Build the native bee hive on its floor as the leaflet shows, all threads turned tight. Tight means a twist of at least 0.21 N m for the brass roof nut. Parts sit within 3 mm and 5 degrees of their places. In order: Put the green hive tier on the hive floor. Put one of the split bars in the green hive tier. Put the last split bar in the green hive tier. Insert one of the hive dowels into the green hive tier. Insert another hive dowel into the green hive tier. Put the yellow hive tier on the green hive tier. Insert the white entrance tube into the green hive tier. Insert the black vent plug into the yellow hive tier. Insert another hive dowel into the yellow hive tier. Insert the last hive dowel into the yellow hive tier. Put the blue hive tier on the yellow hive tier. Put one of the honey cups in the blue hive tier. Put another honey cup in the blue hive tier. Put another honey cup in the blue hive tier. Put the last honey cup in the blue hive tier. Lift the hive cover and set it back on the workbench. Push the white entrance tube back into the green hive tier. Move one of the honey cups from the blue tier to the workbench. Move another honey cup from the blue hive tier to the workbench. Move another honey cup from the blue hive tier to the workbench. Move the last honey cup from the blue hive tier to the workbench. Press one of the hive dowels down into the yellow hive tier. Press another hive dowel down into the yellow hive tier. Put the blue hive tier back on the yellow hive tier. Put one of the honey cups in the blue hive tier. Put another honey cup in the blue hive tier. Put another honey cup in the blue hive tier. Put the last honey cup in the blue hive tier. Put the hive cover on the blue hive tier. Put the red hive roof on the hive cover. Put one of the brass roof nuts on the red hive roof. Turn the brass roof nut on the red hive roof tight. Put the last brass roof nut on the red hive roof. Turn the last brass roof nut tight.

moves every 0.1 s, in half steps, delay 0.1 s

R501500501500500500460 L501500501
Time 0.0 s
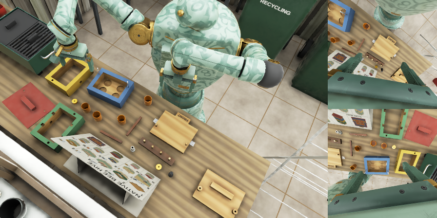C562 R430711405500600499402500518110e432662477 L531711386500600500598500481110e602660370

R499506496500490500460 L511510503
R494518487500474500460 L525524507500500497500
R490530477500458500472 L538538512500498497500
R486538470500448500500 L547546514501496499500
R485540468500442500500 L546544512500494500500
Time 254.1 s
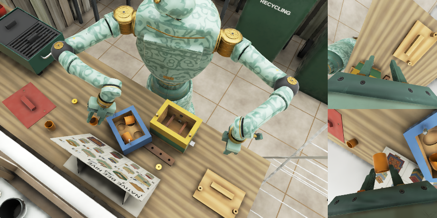C562 R439757363456583465589546498039e409713426 L590750337500600500473500404046e643702386

R396510483455534486500
R400522485454534485500
R407540487454532482500
R413552487453530481500
R417560486454528479500
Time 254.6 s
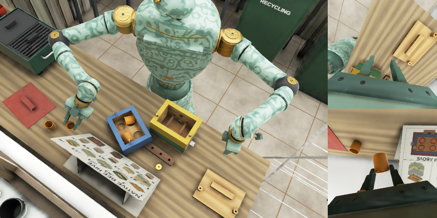C562 R413763359454571448587524456039e400719446 L590750337500600500473500404046e643702386

R424562487459526481500
R448556493470518487500
R475546499482510492500
R493528498
R499514499497502497500
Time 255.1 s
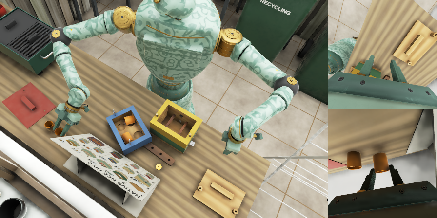C562 R399776356452562437579499438039e398724455 L590750337500600500473500404046e643702386

R500506500
hold
hold
hold
R501506501500500503500
R501514501
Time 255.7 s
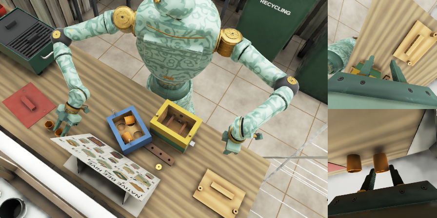C562 R399778356452561437578498438039e399724455 L590750337500600500473500404046e643702386

R501518501
R500514500
R501512501
R501508501
R501506501
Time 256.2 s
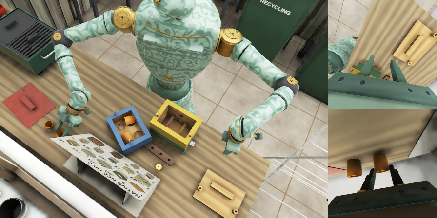C562 R399782356452561437578499438039e399726454 L590750337500600500473500404046e643702386

R500504500
hold
hold
R501500501500500500513
R503496503
R507482510
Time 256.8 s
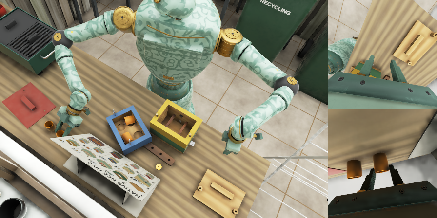C562 R399782356452561437578498438039e399727454 L590750337500600500473500404046e643702386

R512466516
R517458519
R523456520503504495491
R544450519514510479500
R571446519526516466500
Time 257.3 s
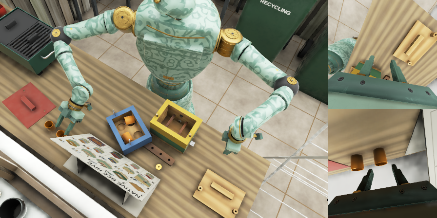C562 R403775360452562438578498437047e398724457 L590750337500600500473500404046e643702386

R591442520533518456500
R599444521536520454500
R606456523538520452500e518472427
R611470524539522454500
R618484526542524457500
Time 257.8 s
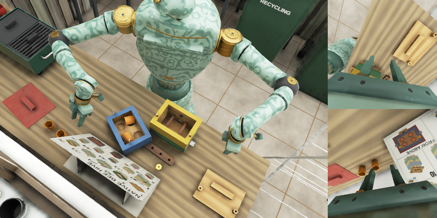C562 R425762366472589465565491425043e400718445 L590750337500600500473500404046e643702386

R622494528545524460500
R625498528546526461500
R625498528546526461500
R626498529546526464500
R622500528547526466500
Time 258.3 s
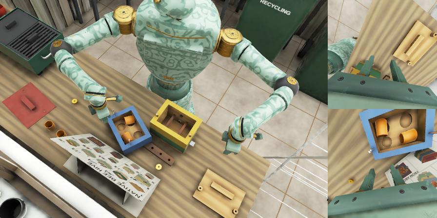C562 R456760372504600505545503411043e409713426 L590750337500600500473500404046e643702386

R605514524550524469500
R581532521547522471500
R546544515534516481500
R518546508519510488500
R504532504
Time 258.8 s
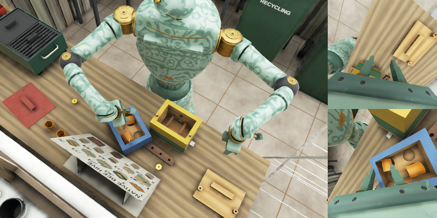C562 R479765378532587539531529410043e419718415 L590750337500600500473500404046e643702386

R501516501503502497500
R500504500
hold
hold
R503522503498498504500
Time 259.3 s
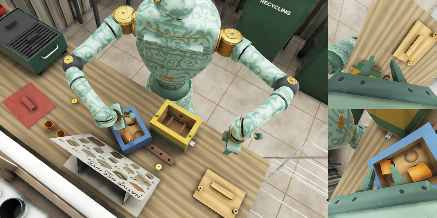C562 R480770378535584542530532410043e420721415 L590750337500600500473500404046e643702386

R504544504498496510500
R505554506498496510500
R507546507498498507500
R508536512
R508526512
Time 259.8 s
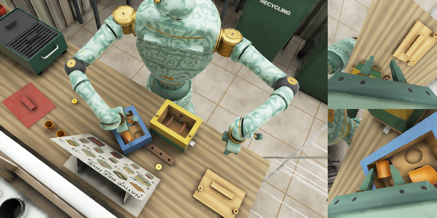C562 R481780379529586542531533411043e422726414 L590750337500600500473500404046e643702386

R504514507
hold
hold
R500498503500500500493
hold
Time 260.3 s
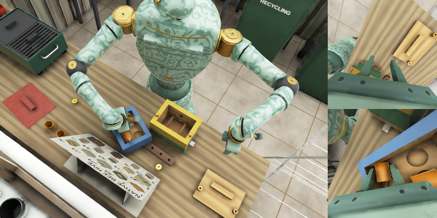C562 R482783380529586541530533411043e422728415 L590750337500600500473500404046e643702386

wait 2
R500500500500500500497
R500496500
R500492500
R500482497
R499474493
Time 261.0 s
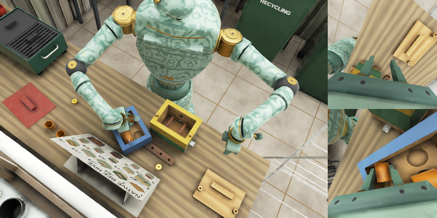C562 R481782380529586542530533411038e422727415 L590750337500600500473500404046e643702386

R498460491
R495452491
R496446493
R497446497
R497454500
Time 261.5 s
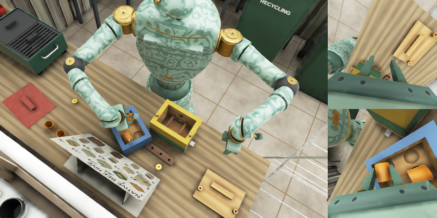C562 R481771378529586541530533411038e422721413 L590750337500600500473500404046e643702386

R499466501
R499482501
hold
hold
hold
R494472500494498511500
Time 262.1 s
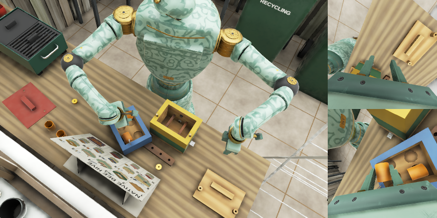C562 R480765378529586542530533411038e421717413 L590750337500600500473500404046e643702386

R485444498486494523500
R459430499477492534500
R430438503474492543500
R405458505474492543500
R389480505477492540500
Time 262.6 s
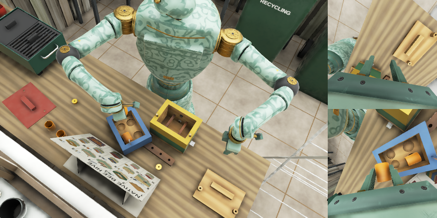C562 R472753378507595529528526408038e418704414 L590750337500600500473500404046e643702386

R383494508478492538500
R383498508478492538500
R383498508478492538500
R383500508478492538500
R386508508478492538500
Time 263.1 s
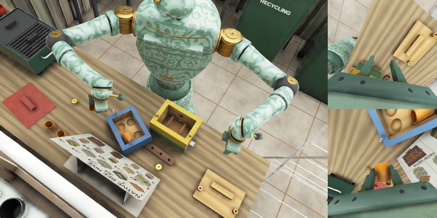C562 R443751380472596508527516405038e408698427 L590750337500600500473500404046e643702386

R392522508478494538500
R408548508479494540500
R422568506479492540500
R430580503479492540500
R432582505479494540500
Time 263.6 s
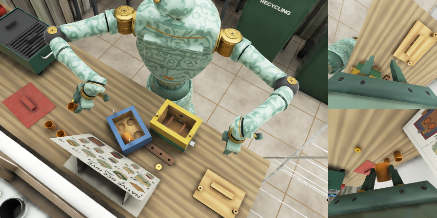C562 R417760381442580488528507404038e401707440 L590750337500600500473500404046e643702386

R436582507481494539500
R443576505483492534500
R461564505486494523500
R479550503492496512500
R491532502497498505500
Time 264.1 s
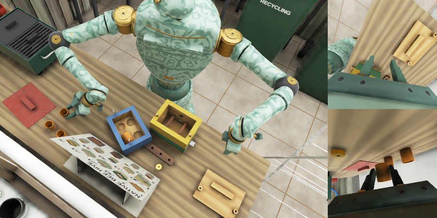C562 R402779382422556474532501405038e400720445 L590750337500600500473500404046e643702386

R497516503
hold
hold
hold
R500510500
R500520500
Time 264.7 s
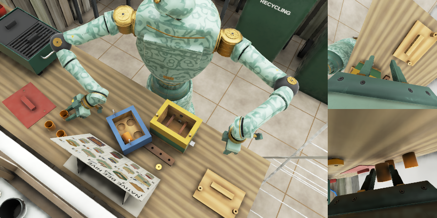C562 R401783382420554473532500405038e401722445 L590750337500600500473500404046e643702386

R501522501
R501516501
R500510503
R500508500
R500506500
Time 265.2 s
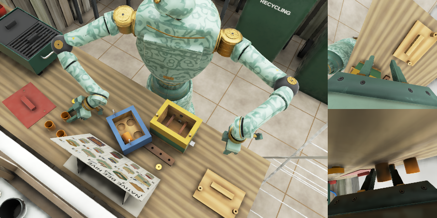C562 R401788382420554473532500405038e402724444 L590750337500600500473500404046e643702386

R500504500
hold
hold
R501500501500500500514
R501496501
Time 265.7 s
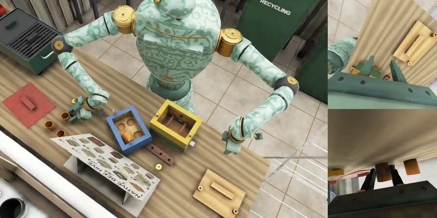C562 R401789382420554473532500405043e402724443 L590750337500600500473500404046e643702386

R511482503
R519468507
R526460508
R531454507497502497491
R541440498485508486500
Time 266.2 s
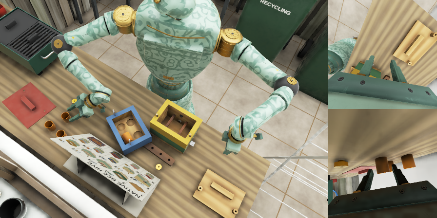C562 R405782383421554473533500405050e402723444 L590750337500600500473500404046e643702386

R552426486473514476500
R558416480466516468500
R562412479466516466500
R562410479465518464500
R565414477465518464500e506454473
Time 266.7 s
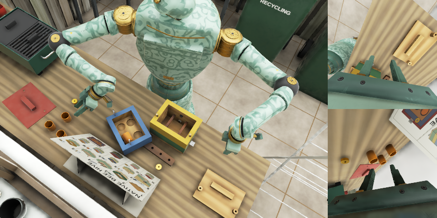C562 R420762380432565466517470406043e401718442 L590750337500600500473500404046e643702386

R576432474467520463500
R589454471468522461500
R602478467471522462500
R608494465472522460500
R609504466472522460500
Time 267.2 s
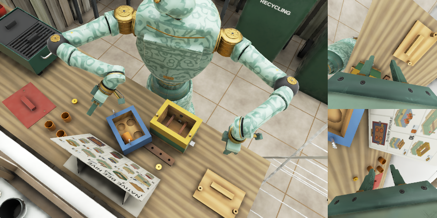C562 R442749372448574457486443419043e406708431 L590750337500600500473500404046e643702386

R608510467474522459500
R604530469475522458500
R598552471478522458500
R592562474478522458500
R585560475481520461500e538572477
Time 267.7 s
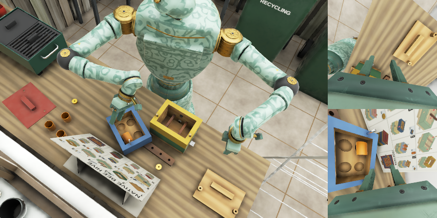C562 R469757364467580450449440439043e418712415 L590750337500600500473500404046e643702386

R559554482485514471500e529564490
R532546490491508484500
R513528496
R506514500497500497500
R501506501
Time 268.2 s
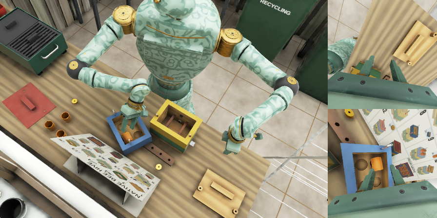C562 R480768360476580445433445450043e425725412 L590750337500600500473500404046e643702386

hold
hold
hold
R500516500503502500500
R500534500504502502500
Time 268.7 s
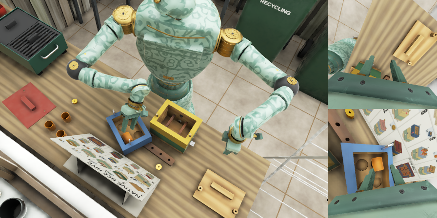C562 R480769360476580445433445450043e424725412 L590750337500600500473500404046e643702386

R500544500503502503500
R499542499503502503500
R496534496
R495526491
R495520491
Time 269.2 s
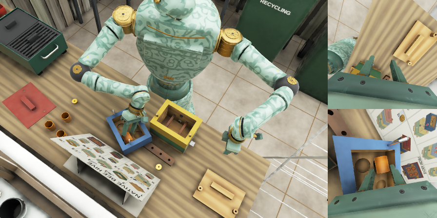C562 R480779359474581447433446449043e426731413 L590750337500600500473500404046e643702386

R495516491
hold
R499502499500502500500
R500500500500502500492
R500500500500500500500
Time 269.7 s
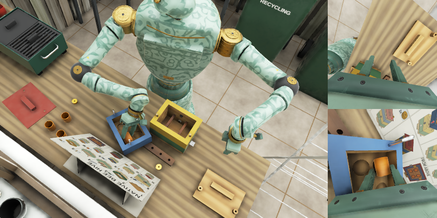C562 R479782358474581448433446450043e426732413 L590750337500600500473500404046e643702386

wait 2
R500500500500500500495
R501498501
R501492501
R503482506
R502472509
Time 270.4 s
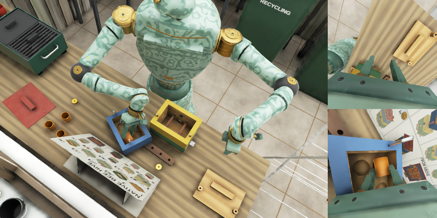C562 R479781358474581448433446450039e427732413 L590750337500600500473500404046e643702386

R504462513
R503452516
R500446518
R498446518
R495456515
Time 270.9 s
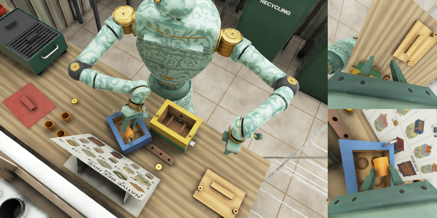C562 R480770362474581447433446450039e425727412 L590750337500600500473500404046e643702386

R495468512
R497482508
hold
hold
hold
R481490503502490511500
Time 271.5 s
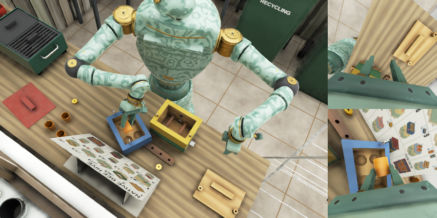C562 R479764364474581448433446450039e424722412 L590750337500600500473500404046e643702386

R459480508504480526500
R440472511505470536500
R431470513506466540500
R428470513508464544500
R426474513509464546500
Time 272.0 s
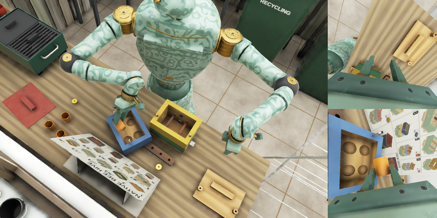C562 R468759365467576444458435437039e417718417 L590750337500600500473500404046e643702386

R423482513510466547500
R421492514512468546500
R421496514513470547500
R423496516513470547500
R427504515514470549500
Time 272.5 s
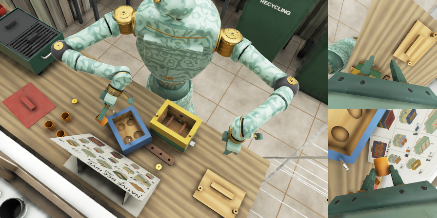C562 R448755369455565439507435425039e406716430 L590750337500600500473500404046e643702386

R431516513514470549500
R440532511517472549500
R448548511520476549500
R451554512520478549500
R453556510520478549500
